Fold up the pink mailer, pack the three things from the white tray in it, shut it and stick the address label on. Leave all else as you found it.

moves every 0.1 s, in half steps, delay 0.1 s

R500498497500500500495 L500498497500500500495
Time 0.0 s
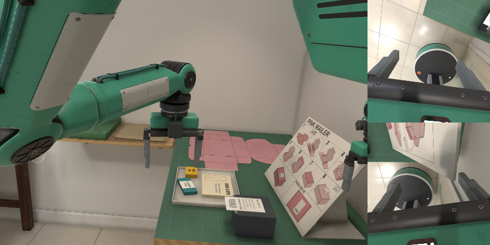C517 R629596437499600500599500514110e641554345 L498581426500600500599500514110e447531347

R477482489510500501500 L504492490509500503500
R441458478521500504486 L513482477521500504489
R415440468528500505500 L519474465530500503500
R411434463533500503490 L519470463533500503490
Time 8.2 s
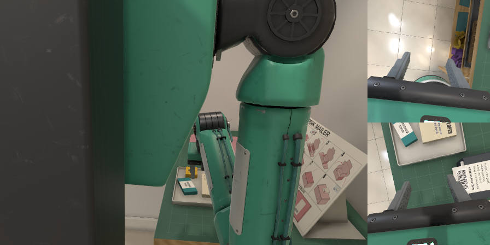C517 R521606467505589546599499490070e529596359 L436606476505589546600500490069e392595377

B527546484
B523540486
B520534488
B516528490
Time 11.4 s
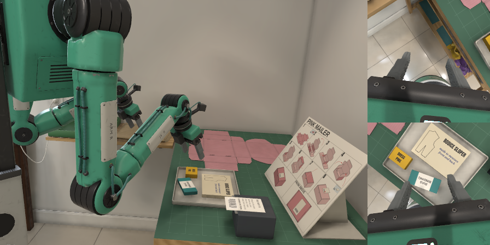C517 R517606509534588532568500427070e452595422 L458605571534588532569501427069e361595526

B529538455
B534543449
B538548443
B541551439
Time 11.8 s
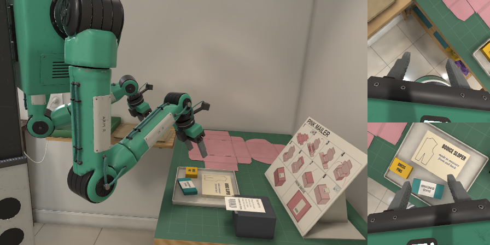C517 R521606514538588527558500418070e445596437 L472606584538588527558500419069e370595554

B543553436
B544553436
B543552437
B543552437
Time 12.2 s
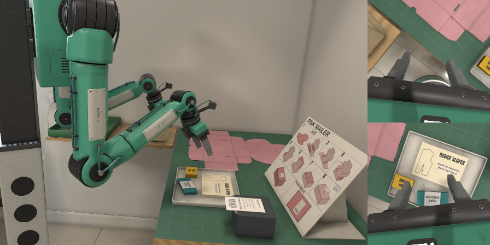C517 R529606520542589519541500409070e439596458 L493606597542589519542500409069e388595587

B539549441
B536545446
B531540453
B527534459
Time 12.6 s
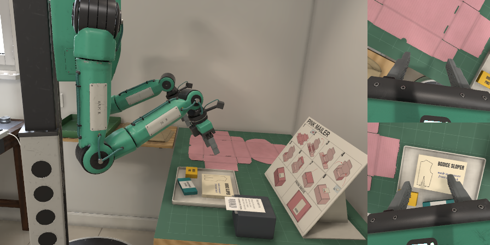C517 R536606523545589511525500403070e437595477 L514606606545589512526500403069e407595612

B521527467
B515519477
B508511487
hold
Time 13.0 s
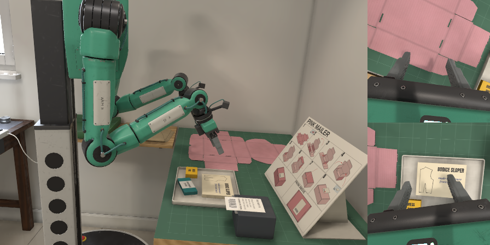C517 R540606524546589507517500401070e437595485 L526606608546589508517500401069e418595622

hold
hold
hold
hold
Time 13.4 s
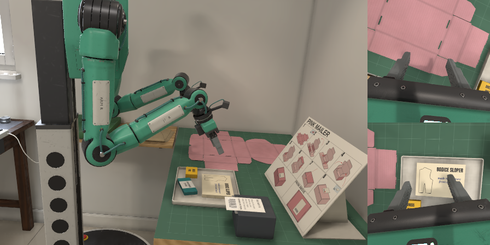C517 R540606523546588507516500401070e437595485 L526606607546588508517500401069e418595622

B502502500
B509510498
B518520497
B522524497
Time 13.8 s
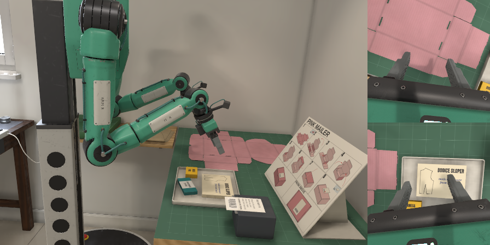C517 R542606525546588508516500401070e440595489 L528605609546588508516501401069e421595626

B518520497
hold
hold
hold
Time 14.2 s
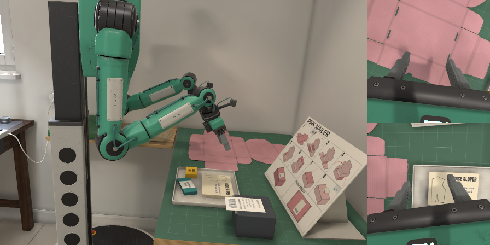C517 R548606535546589506515499401070e443595495 L534607619546589507516500401069e425595632

R496498493 L496496493
hold
hold
hold
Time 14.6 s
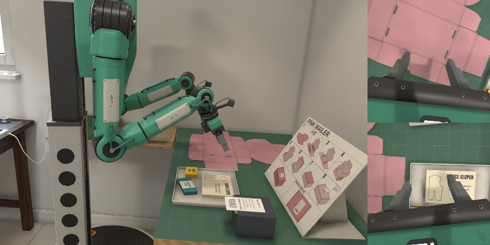C517 R547606533546589507515500401070e443596495 L533606617546589507516500401069e425595632

hold
hold
hold
hold
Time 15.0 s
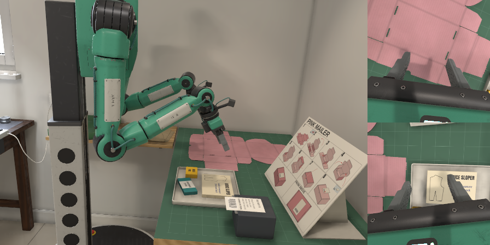C517 R546606533546588507515500401070e443595495 L533606617546588507516500401069e425595632

Re515500473
Re534496431
Re551490408
Re559484402
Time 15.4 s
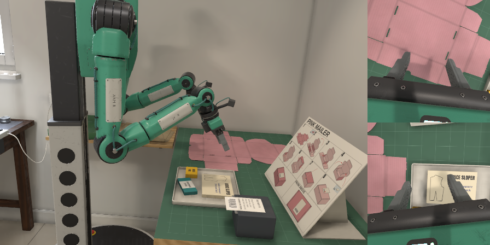C517 R546606533546588507515500401070e449595483 L533606617546588507516500401069e425595632

Re562478404
R499498499e565470410
Re566464417
Re568460424
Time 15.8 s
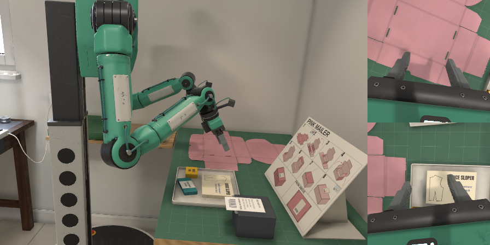C517 R547606533546588507515499401070e462589464 L533606617546588507516500401069e425595632

Re571456427
Re571452435
Re570448442
R499498499e569444450
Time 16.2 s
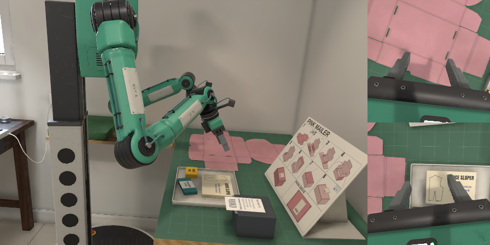C517 R546606533546588507515499401070e477579450 L533606617546588508516500401069e425595632

Re569442455
Re555452467
hold
hold
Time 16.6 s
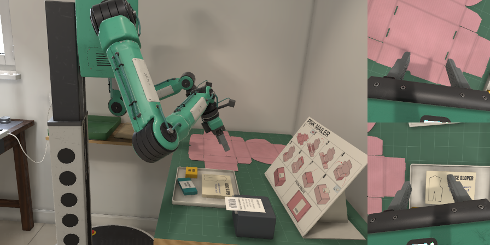C517 R547606532546589507516500401070e488569443 L533606616546588508516500401069e425595632

hold
R518506533502504507500e528512540 L529506530499504507500
R541514568502508515500e551522580 L562514560496508516500
R552518585501508520500 L581520578496510519500
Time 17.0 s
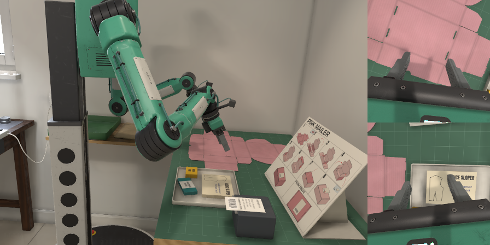C517 R549607537543590507514501401070e493572451 L537607620543590506514500401069e433594635

R551516583501508520500 L581520578496510519500
R545514581502510518500 L573514574495510517500
R544512579503508517500 L570510571495510517500
R544514579501508517500 L573512571496510519500
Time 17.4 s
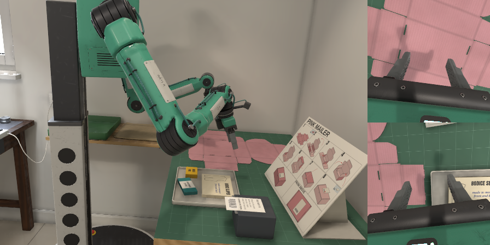C517 R560611555530595505507504400070e503575473 L555611636530595500506498400069e453589644

R547514579501508517500 L575516572498508517500
R548514580503508517500 L575516572498508517500
R547514579503510517500 L572514573496510519500
R547514579502510518500 L573512574496510519500
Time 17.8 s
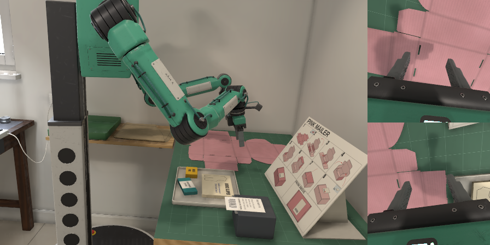C517 R572615574515599505499505400070e512572495 L573616654514599495499496400069e473579651

R542512572502508515500 L569512567498508514500
R526504546502504510500 L544506541499506507500
R508500512 L512498511500502503500
hold
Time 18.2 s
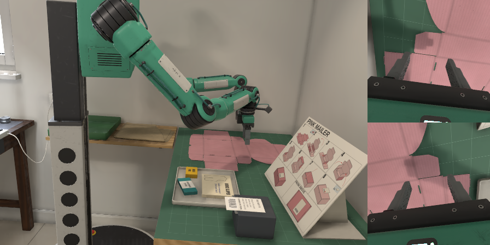C517 R579618585506600505495505400070e516567509 L583618664506600493495493400069e486569654

hold
L497500497
hold
R501498501 L500500500
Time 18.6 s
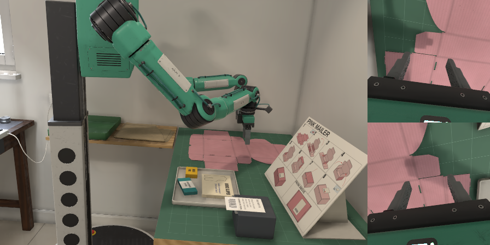C517 R578617584507600505495506400070e516567508 L583617663506600493495494400069e486569654

R503498500 L501500499
hold
hold
R499498499 L499498499
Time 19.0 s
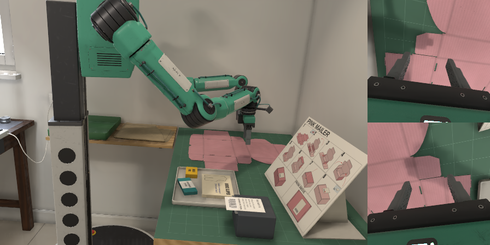C517 R579617584507600505495506400070e516567509 L583618663507600493495494400069e487569654

hold
R499510499 L499510499
R496548499 L497548500
R493584502e489508515 L493586502
R493598502 L493602504
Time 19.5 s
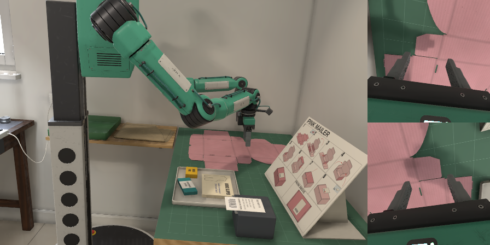C517 R579624585507600506495506400070e515568510 L583625664506600493495494400069e487569653

R494588500 L496588504
R493556499501498499500 L496554502
R497526497 L496524499
R498514496 L497512497
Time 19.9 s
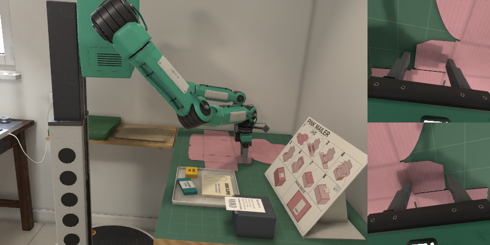C517 R578640586507600506496506400070e513570513 L582642665506600493495493400069e488569651

R497512497 L498510496
L497506497
hold
hold
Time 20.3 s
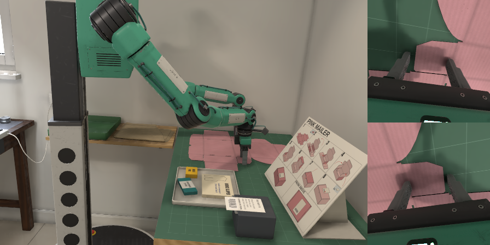C517 R578642585507600506496506400070e512570514 L582643665507600494495494400069e489569650

R500500506 L497504492
R499500513 L497504486
R501500517 L496504480
R501498517 L498502476
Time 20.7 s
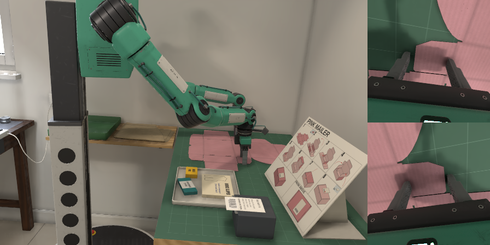C517 R578642587507600505496505400071e513569516 L582643664507600495495495400070e488569650

R499490513 L496494480
R497482509 L497486483
R498472511 L497474483
R498464514 L496468480
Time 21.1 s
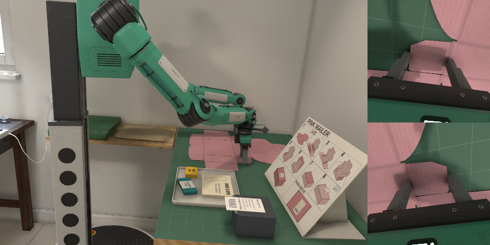C517 R578640588507600504495504400072e513568516 L582641662507600495495496400071e487571650

R498458523 L496462475
R498454528503500500488 L497458468497500500489
R498452534 L497456462
R499456542506500500467 L497462453493500502475
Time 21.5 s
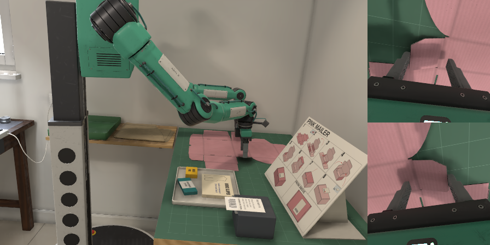C517 R579632590507600503495503400062e515566518 L582632660507600497495497400062e485572650

R499472551508500500500 L497478448490500502500
R498496561514500500481 L495502438487500502481
R501520564518500501500 L495524432480500501500
R499544562524500501500 L495546429473500502500
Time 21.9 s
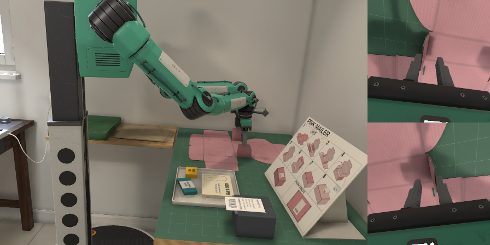C517 R579624600508599508496509400022e516562526 L582625650507599493496493400022e485573646

R499564551524502501500 L495568441473500502500
R500578535523502502500 L496580461476500502500
R500552530521500498500 L498552470479500499500
R492536512517500497500 L494534483483500498500
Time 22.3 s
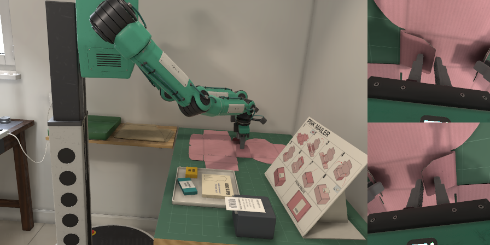C517 R580637612507597524495525403022e512564532 L582638639505597474496475403022e486574641

R492520500 L491520489
hold
R497510497501500501500
hold
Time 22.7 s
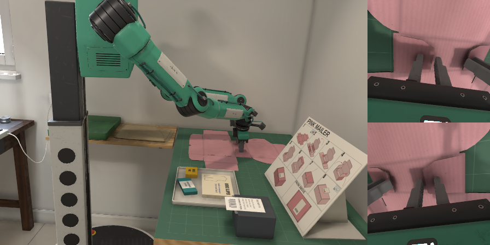C517 R580639612509595530496530405022e511564531 L581640638506595470495470405022e487574641

R497510497
hold
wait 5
R497482492492500500500e511490497 L496484504507500501500
R497454483480498501500e518486492 L495456517518498501500
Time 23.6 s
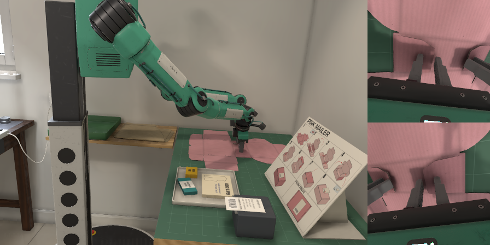C517 R579639612508595530496530405021e512564531 L581640638506595470495471405022e486574641

R497438468477498501500e519488485 L498438534523498499500
R496444455477500501504e516492480 L496444543523500499504
R497458451480500501500 L499458545520500499500
R497470459483500501503 L501472537516500501505
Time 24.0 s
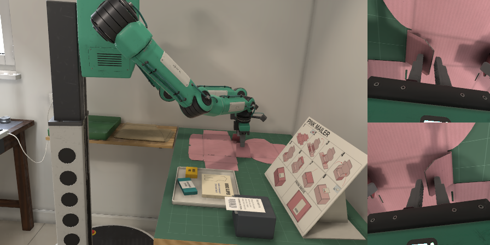C517 R579629605508599514497514401026e515563526 L581630646507599486496486401026e484574645

R497468468487500502500 L501468528511500500500
R493462472492500500516 L495460526508500500515
R466470449 L468470549
R434490424499500501520 L440488573501500499521
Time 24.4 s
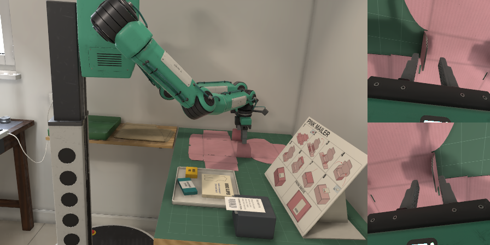C517 R578622599508600506497506400044e515566518 L581623653507600493496494400043e482574650

R411508434 L416506567
R400518458500500500506e454548435 L403516546500500500506
R392528481 L393528523
R387534495 L387534510
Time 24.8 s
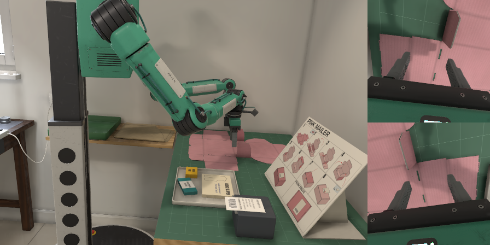C517 R559624587508600506497506400070e505577503 L562625666507600494496494400070e463581658

R384538504 L385536503
R387540501 L388538502
R395550501e444530484 L395550501
R405560502e449526488 L407560500
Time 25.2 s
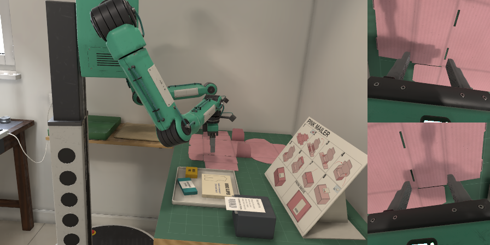C517 R535632587508600506497506400070e492585499 L539633667507600494496494400070e439587660

R442548501e467516494 L443548499
R479528499 L479528499
R500518497 L499518499
R500516497 L501516499
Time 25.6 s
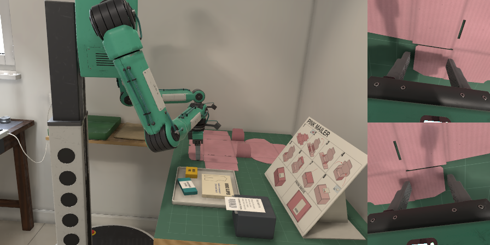C517 R525641588507600506496506400070e487587498 L529642667507600494496494400070e432588659

hold
R497502500
hold
hold
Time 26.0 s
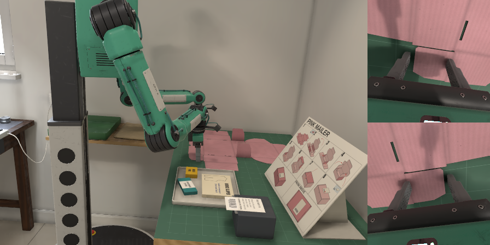C517 R525642588507600505497506400070e487587498 L529643667507600495496495400069e433588659

R497502506 L500504492
R498500511 L498504485
R498500517 L498502479
R499498516 L498500476
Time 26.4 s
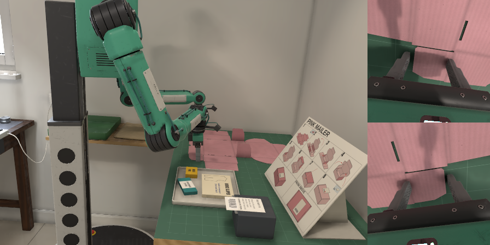C517 R525642590507600505497505400070e487587500 L529643666507600495497496400071e432588658

R499490510 L498494482
R500482508 L497486483
R500472511 L498476482
R499466516 L499470480e505502491
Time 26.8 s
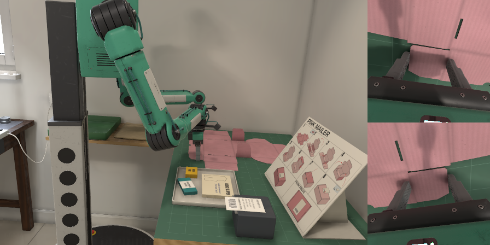C517 R525641590507600504496504400072e488587501 L529641665507600496497496400072e432588658

R499460521 L499464475
R500454527506500500488 L499458469494502500488
R498452534 L497458462
R500456544507500498472 L498462452494500500471
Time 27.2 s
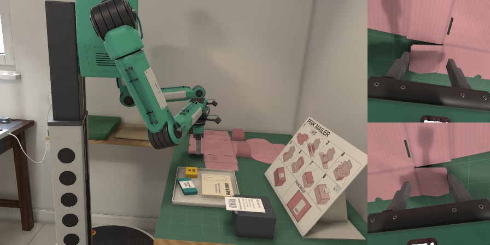C517 R526632592507600503496503400062e490586504 L529632663507600496496497400062e432588658

R500474550508500500500 L498478446492500500500
R501496561514500500481e504496534 L498500435485502502481
R499520565518500501500 L499522431479500502500
R499544562523500499500 L498546429473500502500
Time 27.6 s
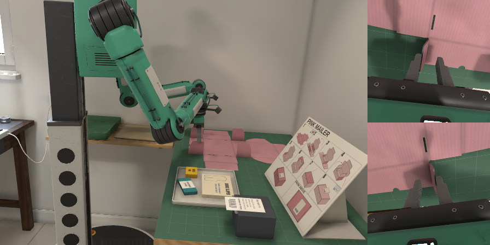C517 R526624603508599508497509400022e492583512 L528625653507599492496493400022e434589654

R499564551524500501500 L498566438472500501500
R498576537523500502500 L499580458475500501500
R500550530523500499500 L499554472479500496500
R496540510518500498500 L494538483484500496500
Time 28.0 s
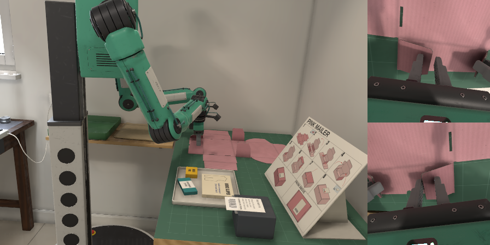C517 R527636614507597524496525403023e487586514 L528638641505596474496474403022e432592647

R494526500 L495522490
L496514493496500502500
hold
hold
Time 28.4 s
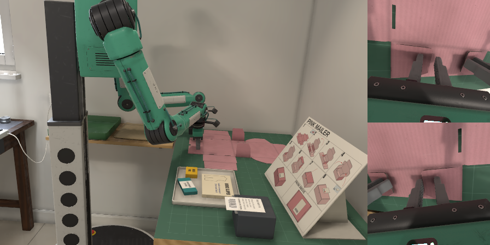C517 R526640615508595530497531405022e485586513 L528640641506595469496470405022e432592647

hold
hold
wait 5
R496480496492502500500 L496484507508502500500
R494452492482504502500e520488516 L498456523518502501500
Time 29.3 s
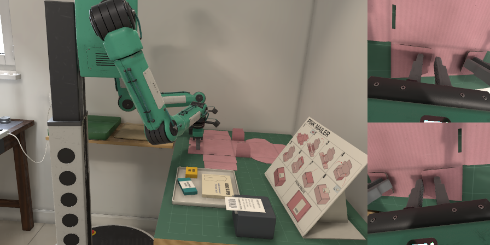C517 R526637614508596526496526404022e486587513 L528638642506596474495474404022e432592647

R496438477477502501500 L501440540523502499500
R497446459477500501504 L500448544523502499504
R497462453480500501500 L500462541520500499500
R496470458483500501500 L501470537515500498503e506492517
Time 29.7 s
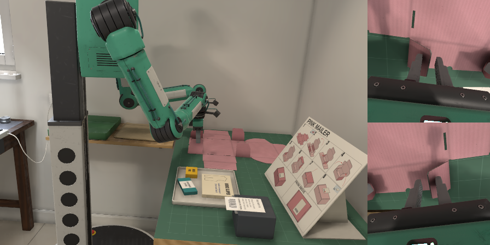C517 R525628608507599513495513401026e490584514 L528629650506599487495488401026e433590654

R497466468487500499500 L501466528511500500500
R493460475492500500495 L506462517510500501516
R467474483493500504500 L541476494512500505500
R436494487492500509479 L575498472515502511526
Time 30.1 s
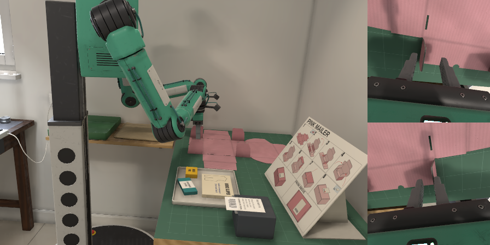C517 R522622603506600505495506400021e491584512 L532623654505600496495496400044e438588656

R422504490490500510500 L582532453510510507500
R427510490492500509500e473512502 L567562442506516497522
R454542493e480510495 L559576437501518490500
R486572495e487506493 L553574440500516489509
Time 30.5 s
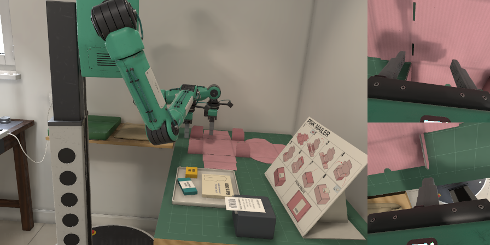C517 R509626601501600500495500400000e485587512 L548634643504600500485501401087e453588649

R504562496 L533556462498510493500
R506534497 L512540484
R501516499 L499528499
R500512500 L496524499
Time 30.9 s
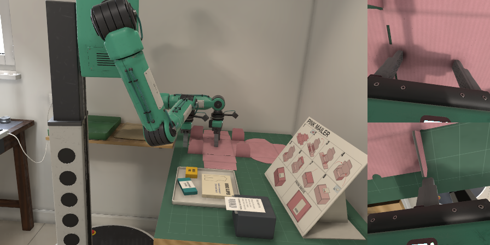C517 R510635601500600500495500400000e483587512 L553643638507600499481500402096e456588646

R501508499 L496524499
hold
hold
R500500500
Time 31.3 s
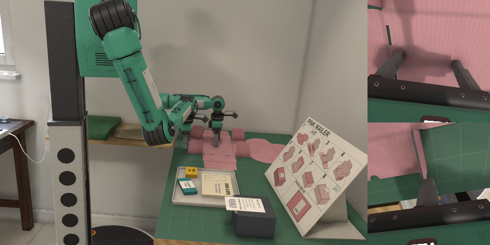C517 R510636601501600500495500400000e483587512 L553643638507600499481500402096e456588646

R500500500
R506496500
R514490502
R517480502
R520472499499502501500
